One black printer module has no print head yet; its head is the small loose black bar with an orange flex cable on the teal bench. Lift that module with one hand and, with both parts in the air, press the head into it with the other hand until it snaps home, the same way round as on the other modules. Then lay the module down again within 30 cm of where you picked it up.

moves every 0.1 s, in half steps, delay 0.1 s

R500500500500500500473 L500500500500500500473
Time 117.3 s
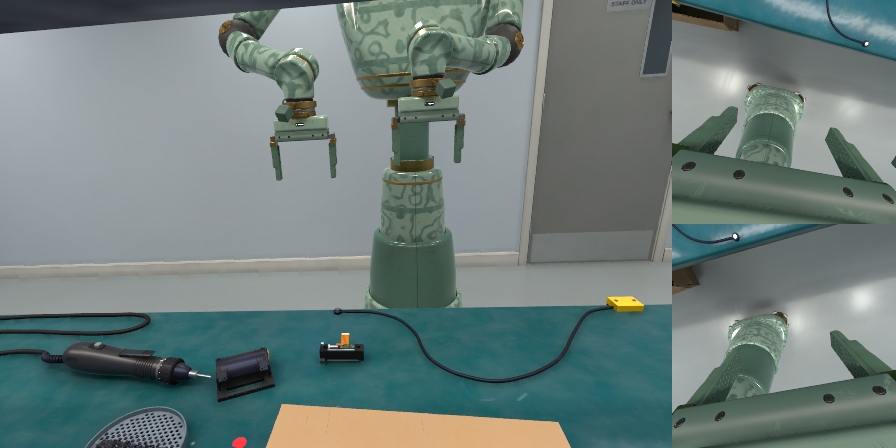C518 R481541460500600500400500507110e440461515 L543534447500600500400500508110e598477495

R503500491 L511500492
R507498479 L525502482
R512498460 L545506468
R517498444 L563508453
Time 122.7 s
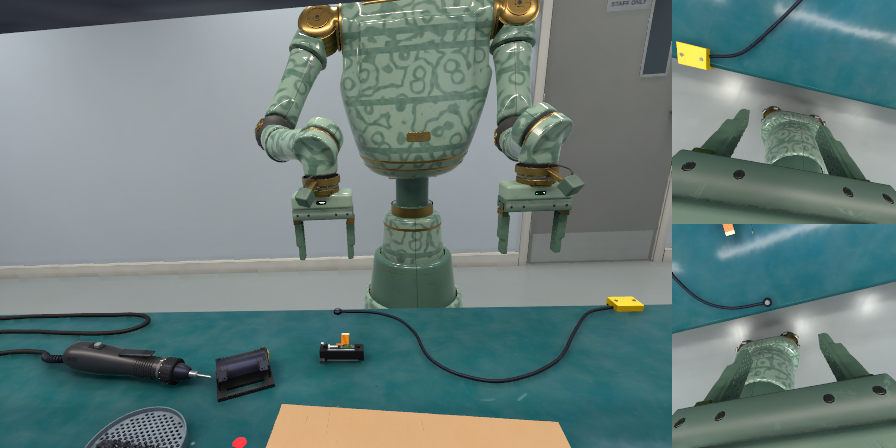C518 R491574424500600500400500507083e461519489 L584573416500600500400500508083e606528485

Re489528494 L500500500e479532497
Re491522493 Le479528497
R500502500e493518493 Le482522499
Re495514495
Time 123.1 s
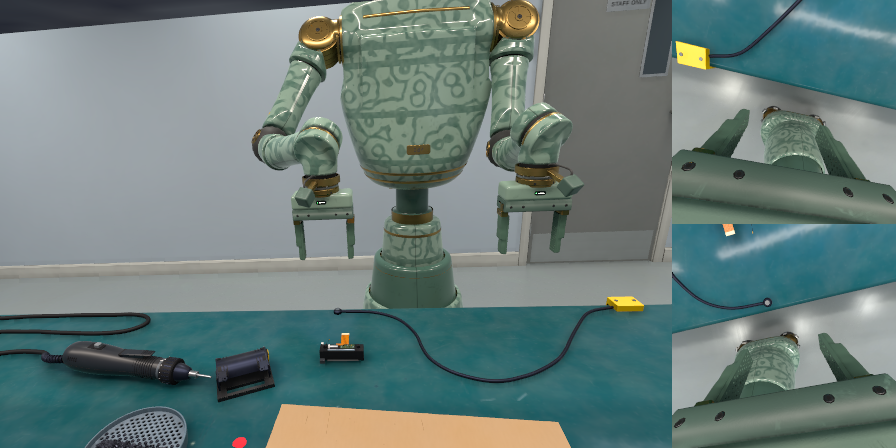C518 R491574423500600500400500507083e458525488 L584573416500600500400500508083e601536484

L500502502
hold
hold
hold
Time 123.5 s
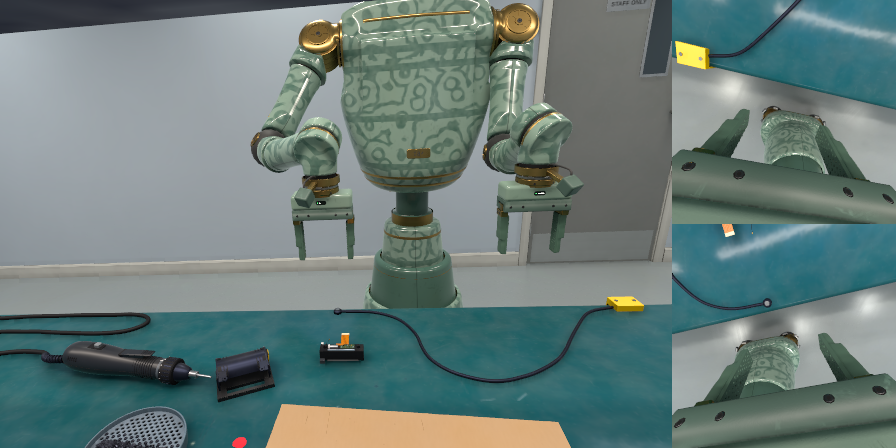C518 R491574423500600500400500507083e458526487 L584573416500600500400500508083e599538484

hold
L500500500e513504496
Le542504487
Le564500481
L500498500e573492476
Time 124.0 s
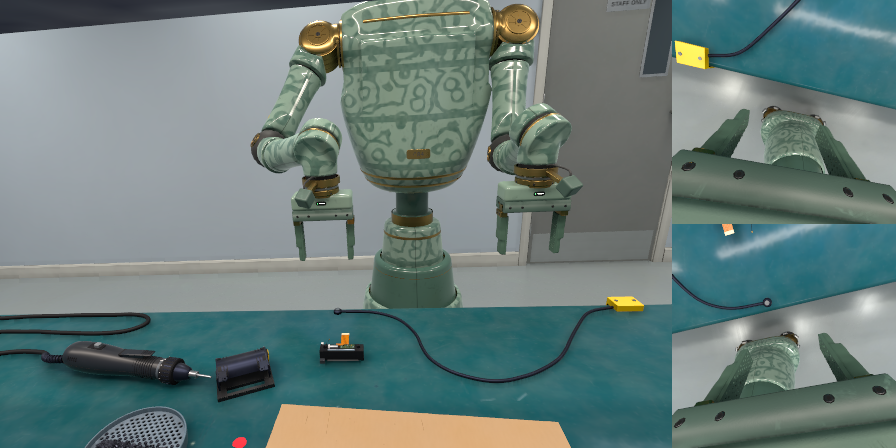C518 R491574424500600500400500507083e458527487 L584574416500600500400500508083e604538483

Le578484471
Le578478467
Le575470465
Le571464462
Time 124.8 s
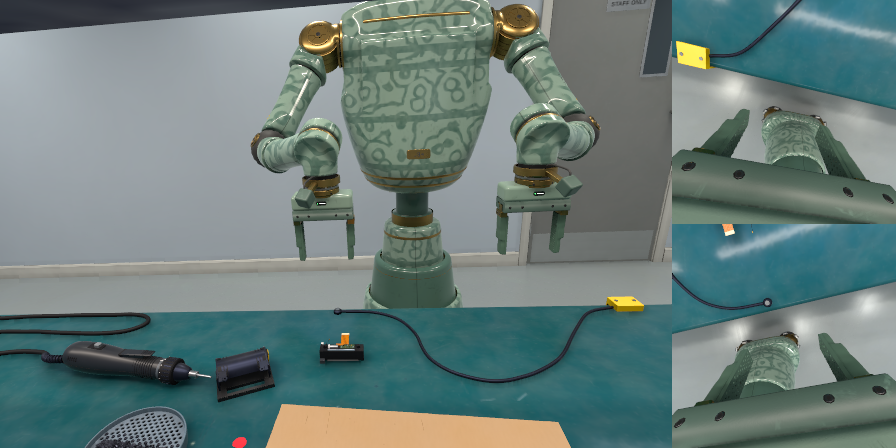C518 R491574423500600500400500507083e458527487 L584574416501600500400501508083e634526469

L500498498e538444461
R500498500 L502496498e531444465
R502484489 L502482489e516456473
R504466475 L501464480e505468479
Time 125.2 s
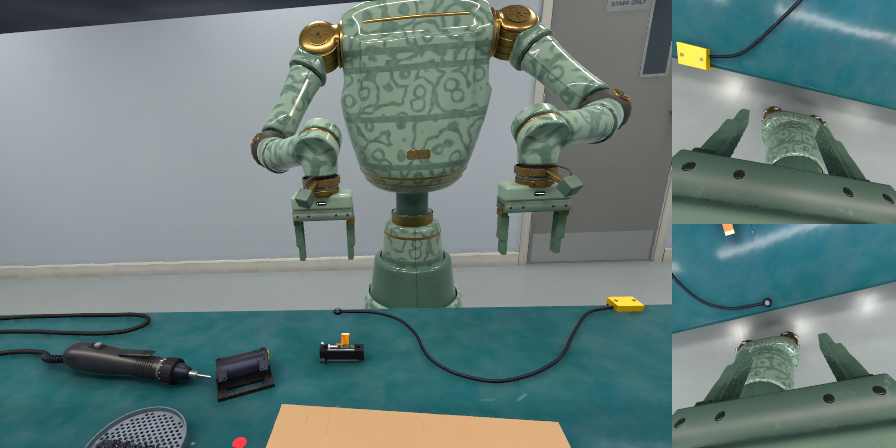C518 R491574423500600500400500507083e458527487 L584574416500600500400500508083e642514460

R507446458 L500442474500500502500
R509430446 L501422469
R511422442 L500410476
R511420442 L501408484
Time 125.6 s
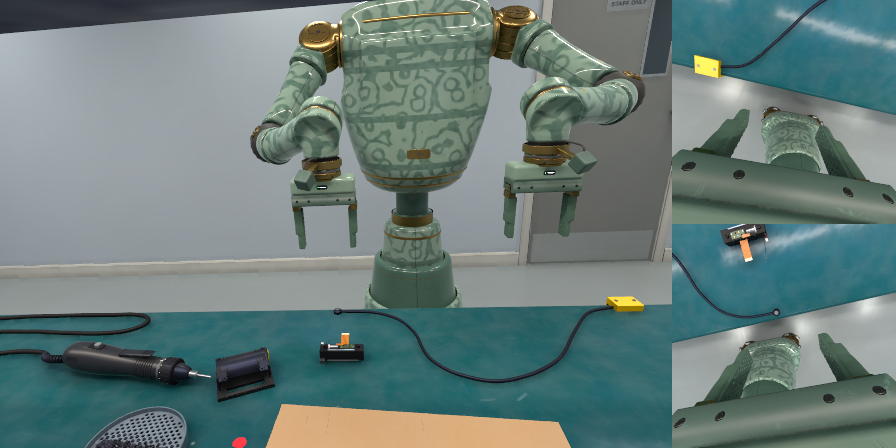C518 R492563415500600500400500507083e460521478 L585561411499600500400499508083e643506455

R511420442 L500406490
R511420442 L499406494
R510420440e536442446 L500406500
R511422442e541440451 L501408504
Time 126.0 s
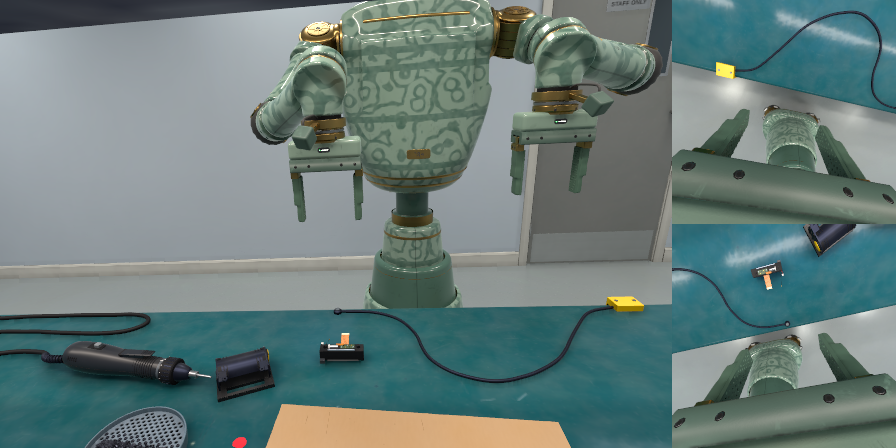C518 R495546401500600501400500507083e465509464 L585541408500600500400500508083e644494450

R511436454e534446460 L501424506
R507454466e526458473 L501446506
R503476481e514478488 L501472504
R501490494e503494495 L500490500
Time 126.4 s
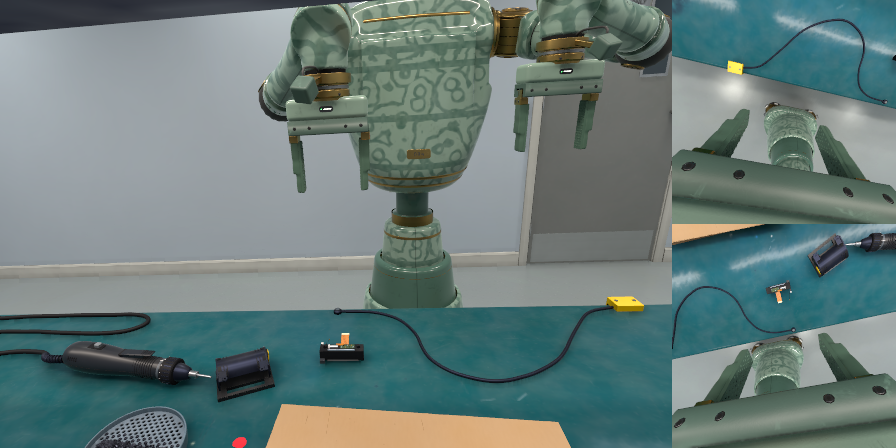C518 R497532391500600501400500507083e473497456 L585524409500600500400500508083e646483447

Re500502500
hold
hold
R500506502 L498504502e504492497
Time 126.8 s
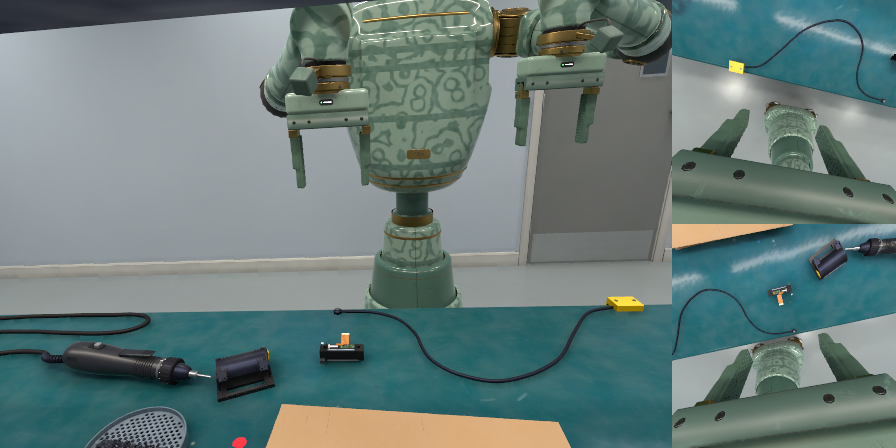C518 R497531390500600500400500507083e473496455 L585523408500600500400500508083e645482447

R500516500e486508498 L498514500e507488495
R498528500e479512495 L500526500e509498494
R498534500e479522495 L500534500e509510494
R500544500e481530495 L500544500e507520493
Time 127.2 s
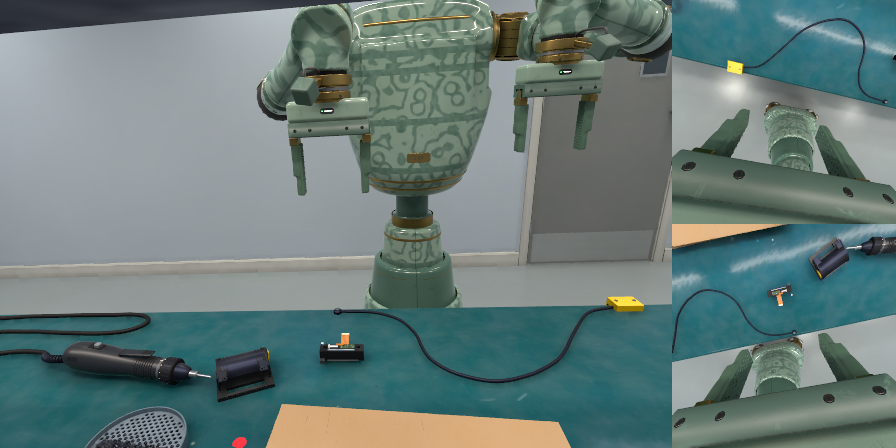C518 R497534390500600500400500507083e471498454 L585527409500600500400500508083e647481446

R500546500e481532495 L500546500e507524493
R500540500e483532493 L500540500e507524493
R500538502e485532492 L500536500e507526491
R500536502e485532492 L500536502e505528491
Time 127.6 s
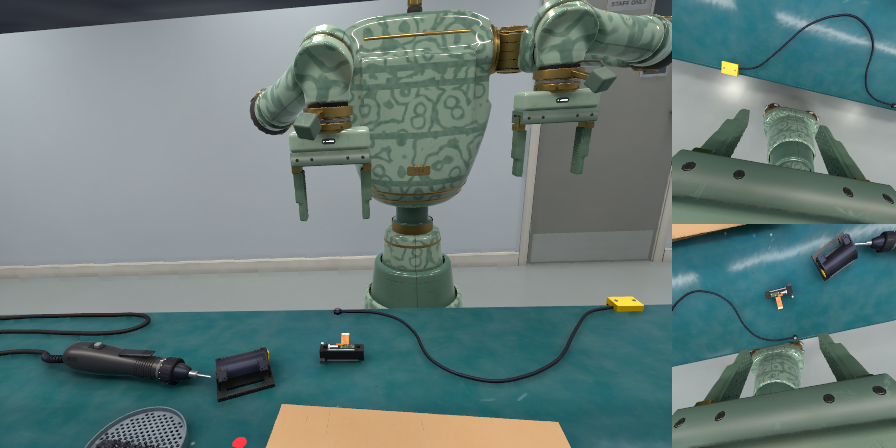C518 R497544390500600500400500507083e467505453 L585537408500600500400500508083e648486444

R500536500502500500500e485532492 L500536502502500500500e505528491
R500540500e484534490 L500540502e505532491
R500542500e483536493 L500542500e507534491
R500540500e481534493 L500542500e507534491
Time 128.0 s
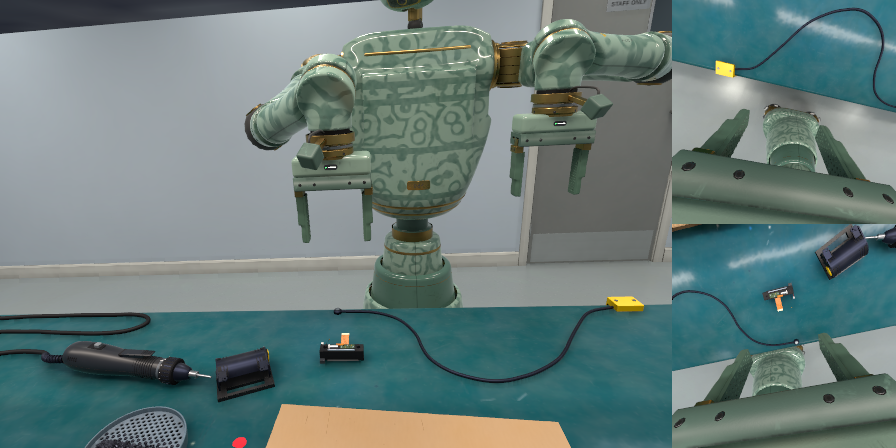C518 R497553390500600501400500508083e463513452 L585545408500600501400500508083e649493442

R500540502e481534493 L500540500e506532489
R500538502e482534491 L500538502e506532489
R500540502e482534491 L500540502e506534489
R500540500e482534491 L500540500e506534489
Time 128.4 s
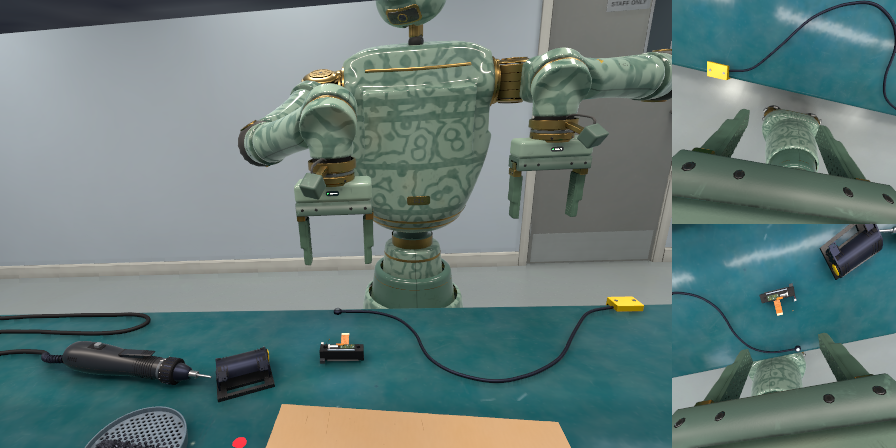C518 R497563390500600501400500507083e459520450 L585555408500600501400500508083e650500440

R500542502e482534491 L498542502e506534489
R500538500e480530491 L498538502e506532489
R500538500e482528489 L500538502e506532489
R500536502e480528489 L500538500e506532489
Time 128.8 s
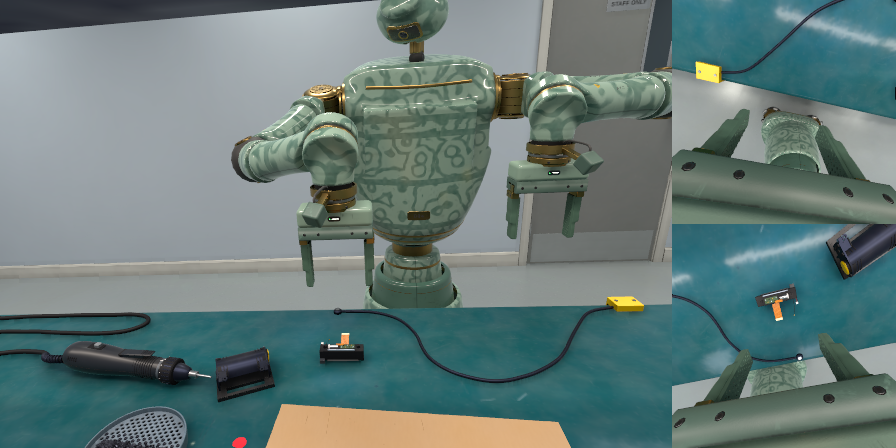C518 R497572390500600501400500507083e455528447 L585564408500600501400500508083e651508437

R500536502e480526489 L500536500e506530489
R500532502e480522489 L500532502e506526489
R500522502498500500500e480516489 L500522502498500500500e506518489
R500510502e487502494 L500510502e505506493
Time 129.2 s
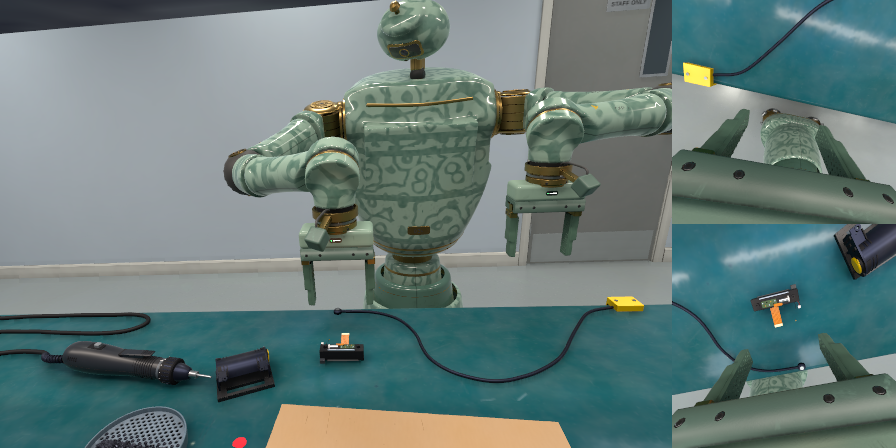C518 R497580390500600501400500507083e451533445 L585573408500600501400500508083e653514435

Re494492499 Le502496500
R500496502
hold
hold
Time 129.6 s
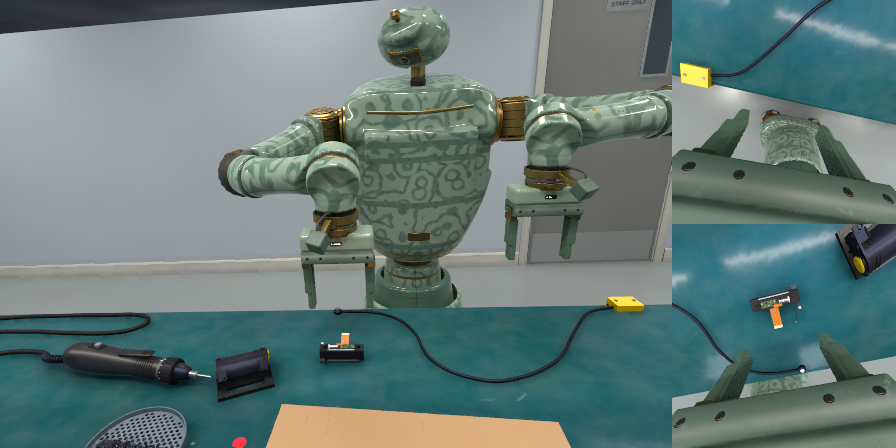C518 R497581390500600500400500507083e449533444 L585573409500600500400500508083e653514434

hold
R500500490
R498500476
R498502460500500498500
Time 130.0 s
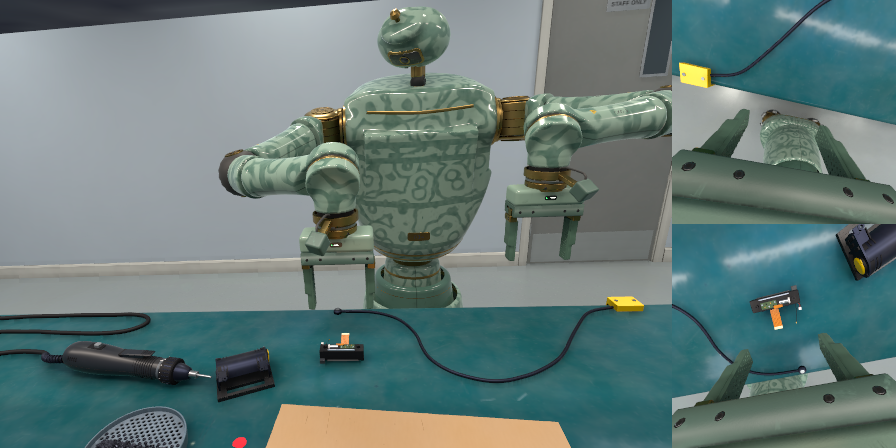C518 R497581389500600500400500507083e450533443 L585574409500600500400500508083e653515434

R498504450
R499518454
R498532466
R499546482
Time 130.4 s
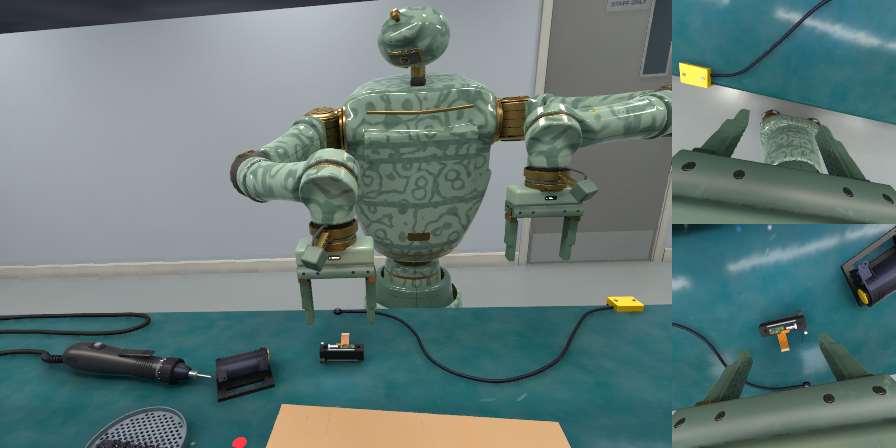C518 R496583379501600501400501507083e457534440 L585574409500600500400500508083e653515434

R499552494
R500548500
R500538500
R500524500
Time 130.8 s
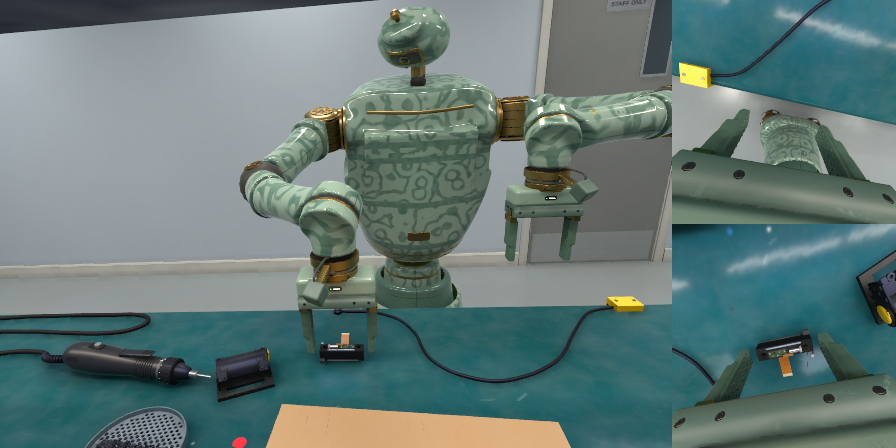C518 R496594376501600501400501507083e461539440 L585574409500600500400500508083e653515434

R500512502
R500506502
hold
hold
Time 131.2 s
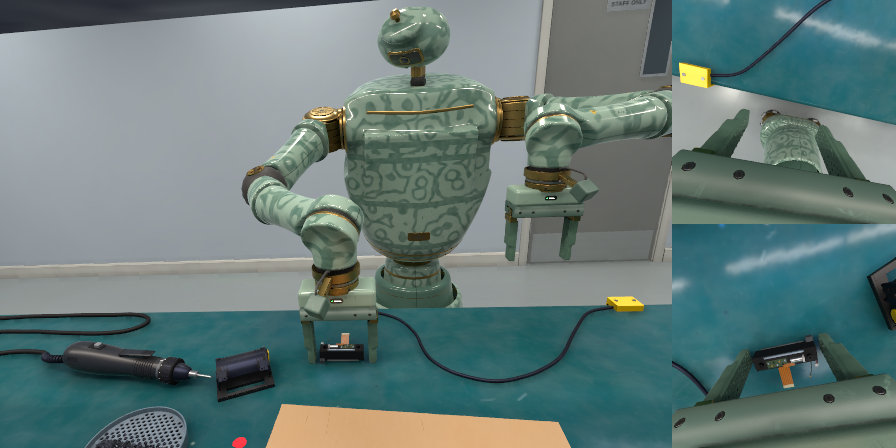C518 R496598376501600500400501507083e461541440 L585574409500600500400500508083e653515434

R500500502500500500460
R500500502500500498460
R500500500500500498460
R500500500500500500490
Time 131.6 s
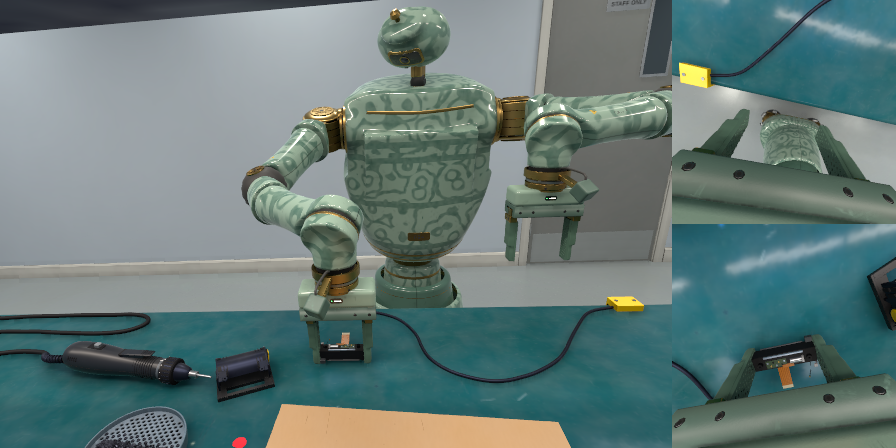C518 R496598377501600500400501507067e461541440 L585574409500600500400500508083e653515434

R500500500500500500490
R500500500500500500490
hold
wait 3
R509484503
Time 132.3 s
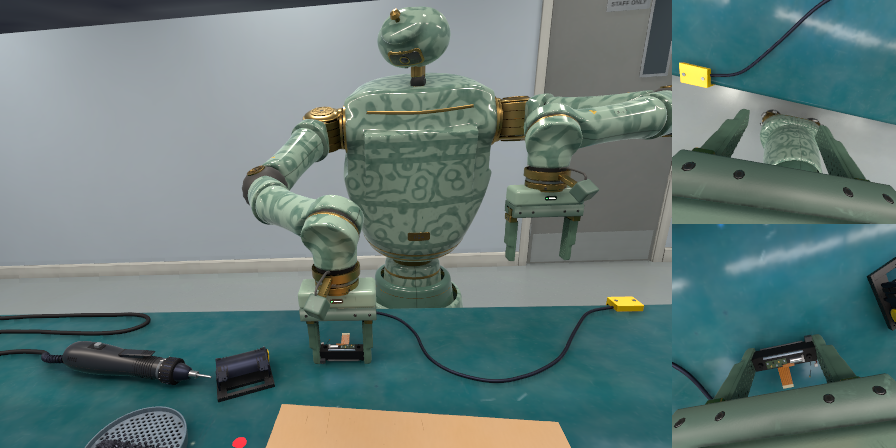C518 R496598376500600500400500508067e461541440 L585574409500600500400500508083e653515434

R523466506
R551460512
R576464518
R586474520
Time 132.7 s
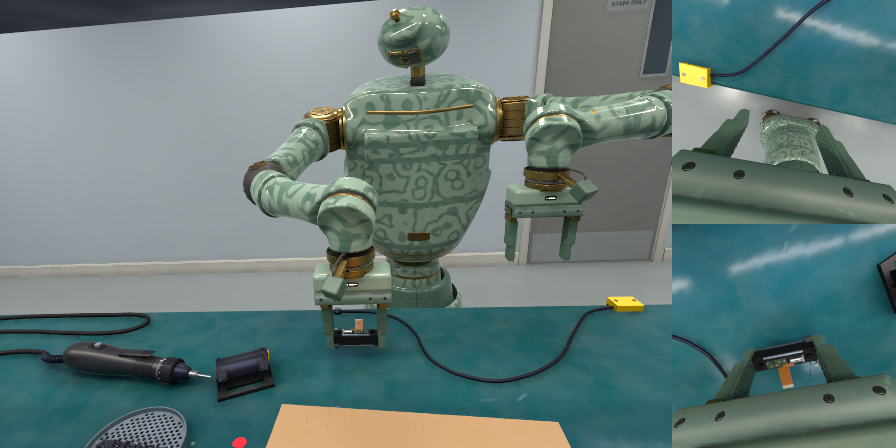C518 R504591378501600500400501508067e462538439 L585574409500600500400500508083e653515434

R591484522
R593494521
R593500521
R591506522
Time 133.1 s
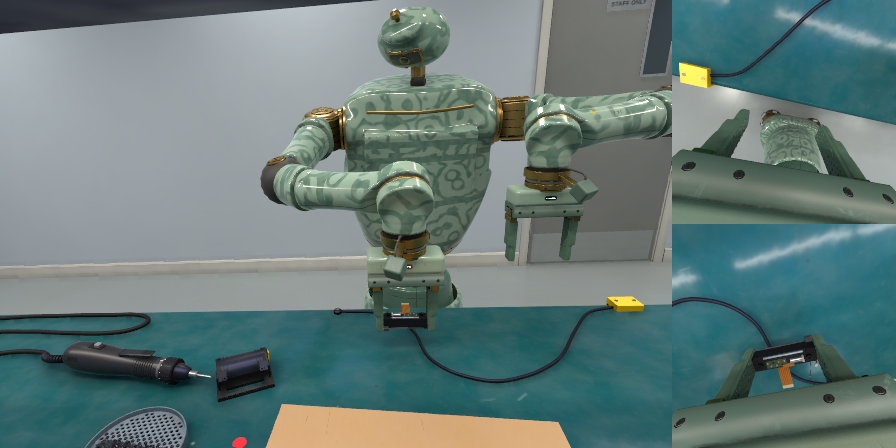C518 R524589383500600500400500508067e472536435 L585574409500600500400500508083e653515434

R588514520
R580530519
R568538517
R540532510
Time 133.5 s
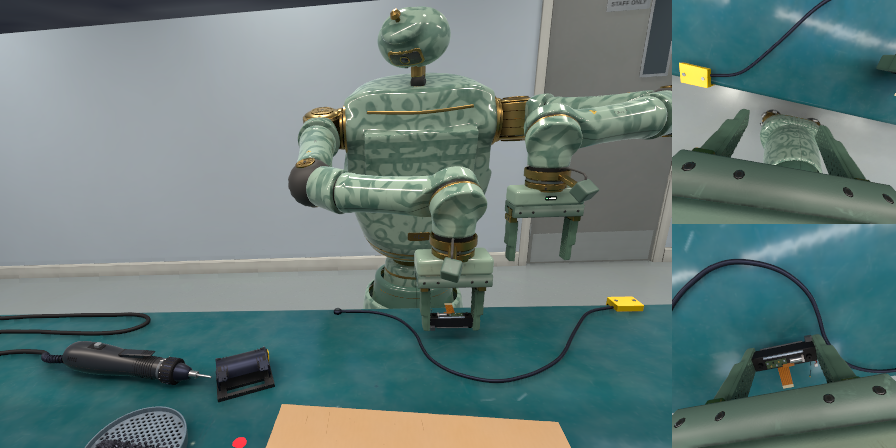C518 R543594387500600501400500508067e486538433 L585574409500600500400500508083e653515434

R515520504
R502508502
R500502502
hold
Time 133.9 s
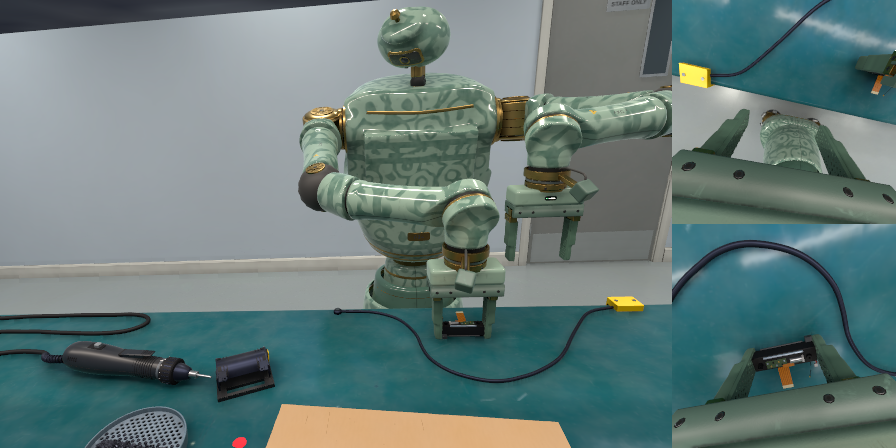C518 R546598388500600500400500508067e490541434 L585574409500600500400500508083e653515434

hold
R500500502500500500519
hold
hold
hold
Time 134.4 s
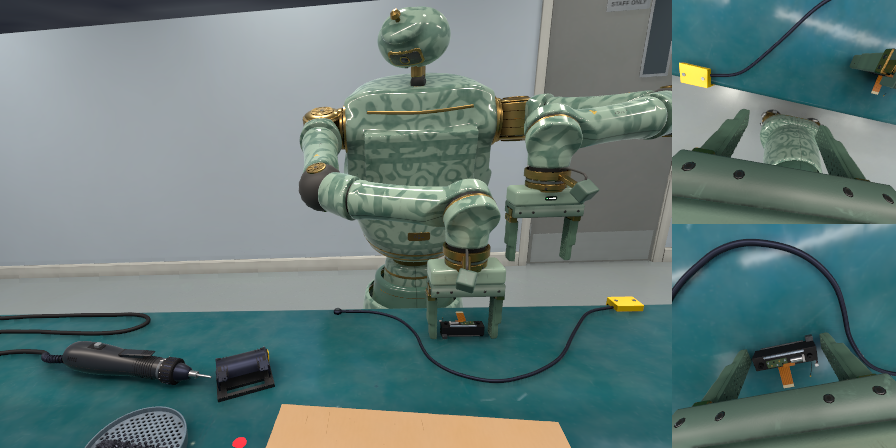C518 R547598388500600500400500507086e490541434 L585574409500600500400500508083e653515434

R500488500 L494498499
R498468500 L485498496
R489444498496498499500 L476496492
R475426494488494500500 L467496487
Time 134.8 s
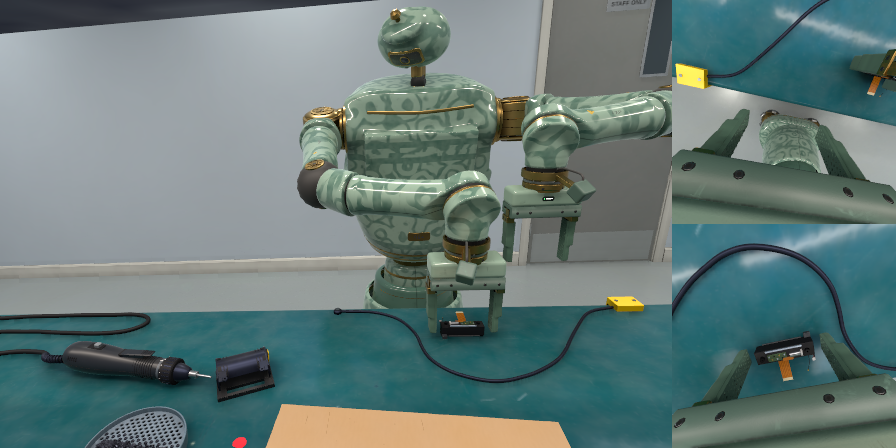C518 R546593388500600500400500507086e490539433 L583574408500600500400500508083e652515433

R452426492480490501500 L461496484
R429442487476486502500 L459498484498498500500
R416458483474486500500 L459500484
R410468482476486500500 L459502484498500500500
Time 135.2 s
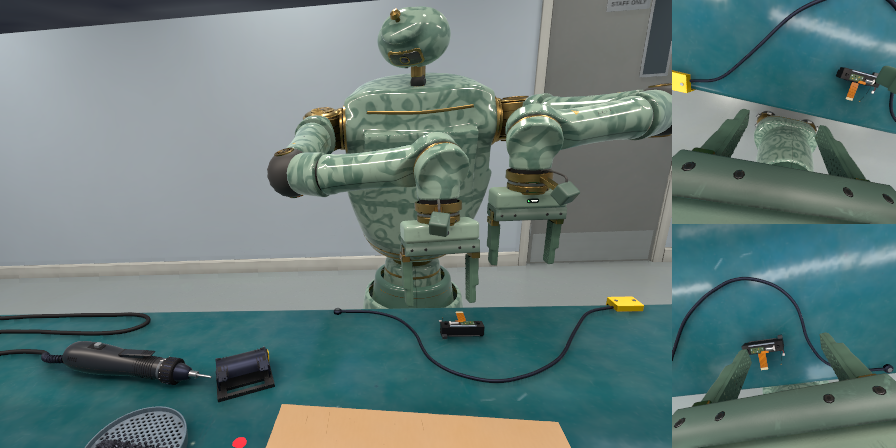C518 R534579385501599484400500499086e476532433 L574573404500600500400500507083e644514429

R408476485478486500500e412516535 L459502484
R408480485477488498500 L461502484498500500500
R406484483480490499500 L461504484
R406488485480490499500 L461506484498500500500
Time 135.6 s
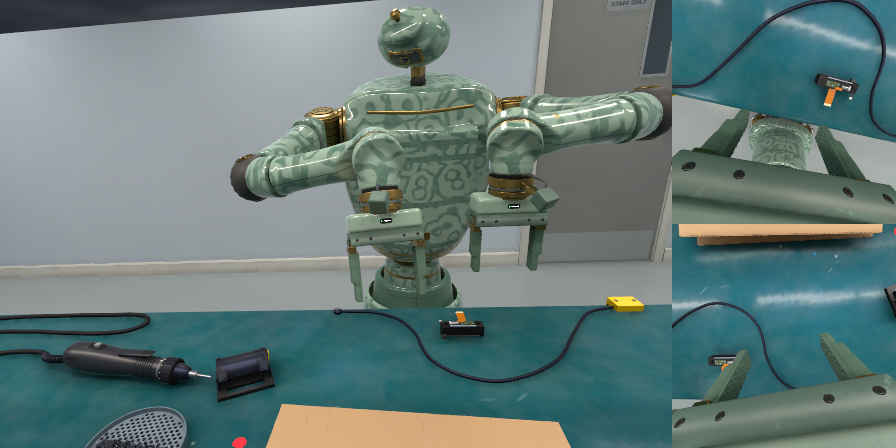C518 R514574381505594466401501489086e456535441 L565574400500600499400500507083e635514425

R406492485481490497500 L463510484
R404492485481490497500 L463512484496500501500
R406496485481490497500 L463514484
R406498485481490497500 L463516486
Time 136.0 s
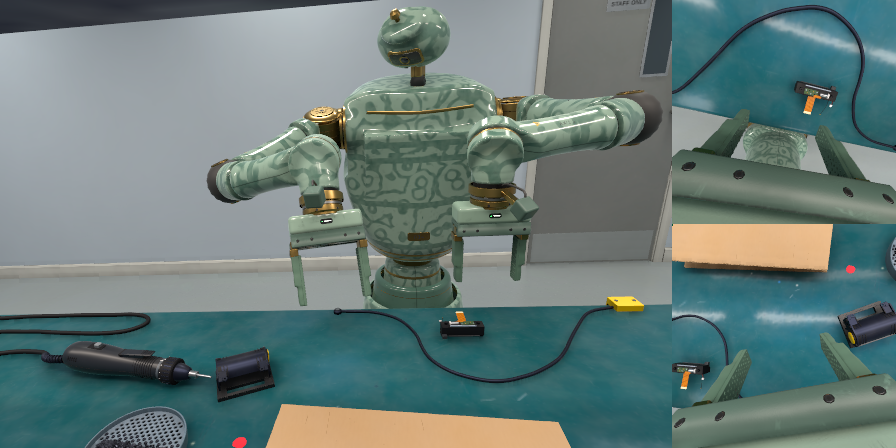C518 R493572377510588454402501481086e440538452 L557577396500600497400500507083e626516423

R406504485481490497500 L466520487498500500500
R406508485483490497500 L467524487
R409516487483492495500 L474530488498498500500
R413526488481492495500 L478534491496498501500
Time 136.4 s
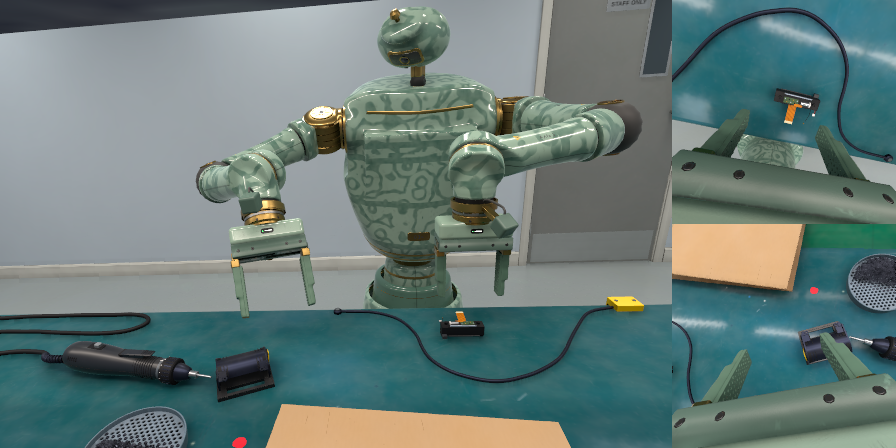C518 R472573374516581443404501473086e429541466 L549582393500600497400500507083e618519422

R429532489485492496500 L485534494
R454534493491494497500 L493526497
R479528497 L500516500
R494514501498500500500 L500506502
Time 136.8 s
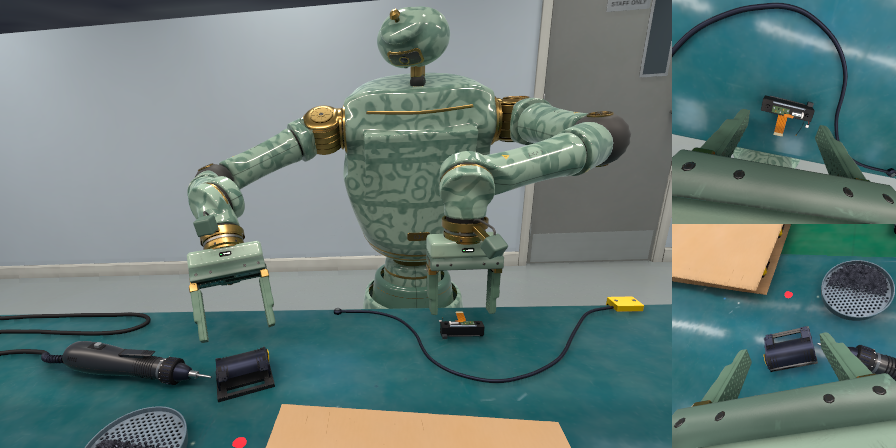C518 R458581372522575437405501468086e425543475 L547589392500600495400500506083e614524422

hold
R500498502
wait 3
R502498502 L502496500
hold
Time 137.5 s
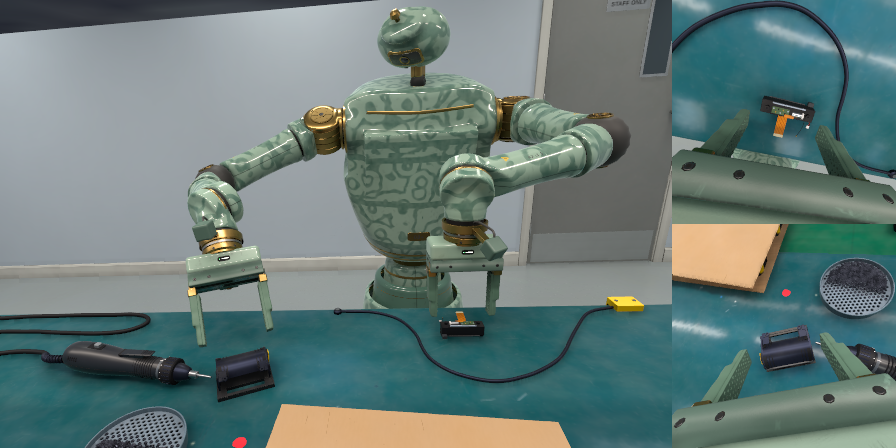C518 R458582372522575437405501468086e424544475 L547589392500600495400500506083e614525422

hold
hold
R502508498 L498508502500502500500
R505520493 L497516505500504500500
R507530483 L498524502500504502500
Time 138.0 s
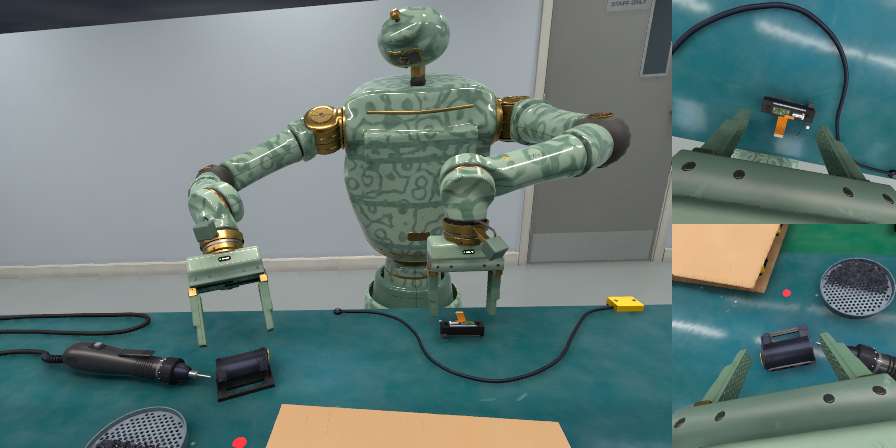C518 R458582371522575437405501468086e425544475 L547590392500600495400500507083e614525422

R510534474 L500528500
R508532474 L500524500500502500500
R507526479498500502500 L500520502
R506516487 L498514502500500500500
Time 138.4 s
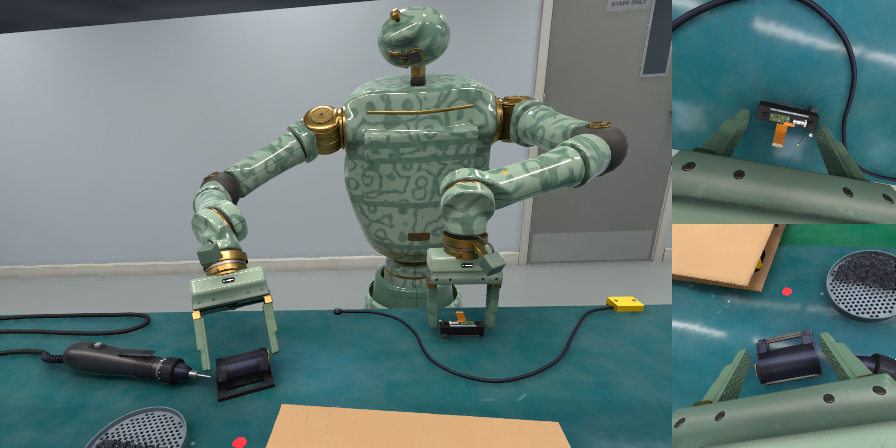C518 R460590366522575437405501468086e429548471 L546595392499600496400500509083e613529422

R505508493 L500508500
hold
R500500500
R500498500500500500460 L500500500500500500460
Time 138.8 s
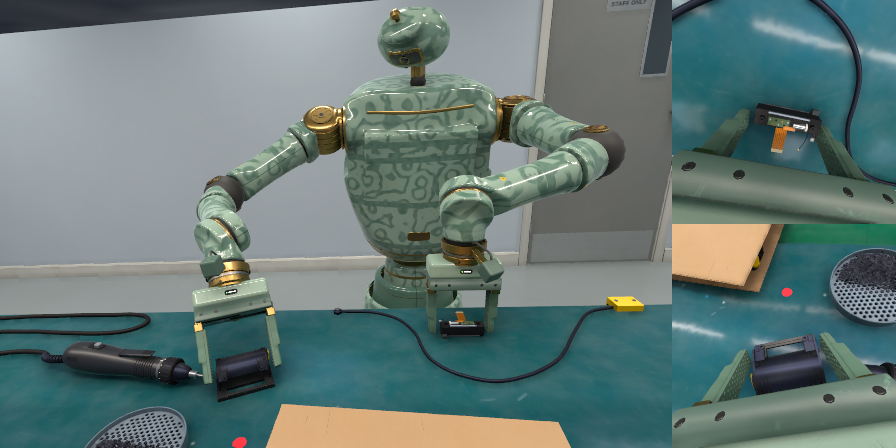C518 R461593364521574437405500468086e431550469 L546597392499600496400500509083e613530422

R500498500500500500460 L500500500500500500460
R500498500500500500460 L498500502500500500460
R500498500500500500490 L500500502500500500490
R500498502500500500490 L500500502500500502490
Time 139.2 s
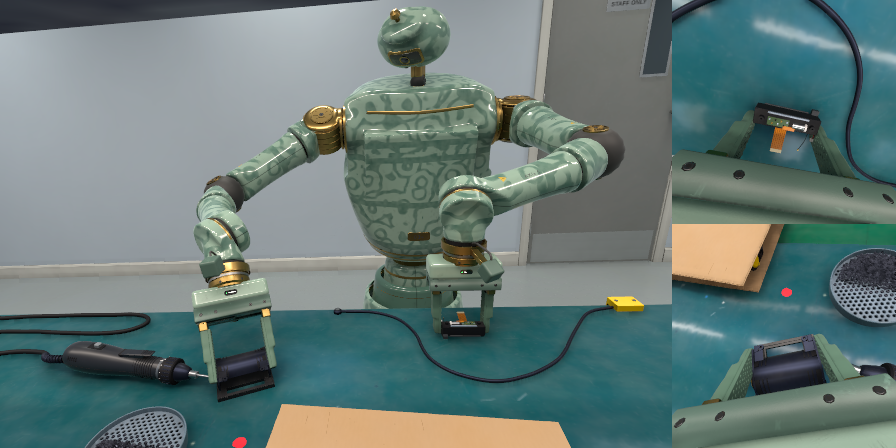C518 R461593364521575437405500468072e431550469 L546597392500600496400500509067e613530422

R500498502500500500490 L500500502500500502490
hold
L500500502500500500500
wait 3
R506478501 L500486502
